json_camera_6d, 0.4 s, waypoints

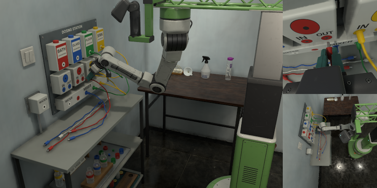R -325 -102 1786, -60 59 55, 40 -38 84, 14. Base. Camera 842, -2 -91 -40
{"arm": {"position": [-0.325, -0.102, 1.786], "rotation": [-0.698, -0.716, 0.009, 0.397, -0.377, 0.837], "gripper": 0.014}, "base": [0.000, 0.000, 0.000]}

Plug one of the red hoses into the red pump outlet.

{"arm": {"position": [-0.329, -0.101, 1.787], "rotation": [-0.696, -0.718, 0.007, 0.397, -0.377, 0.837], "gripper": 0.000}, "base": [0.000, 0.000, 0.000]}
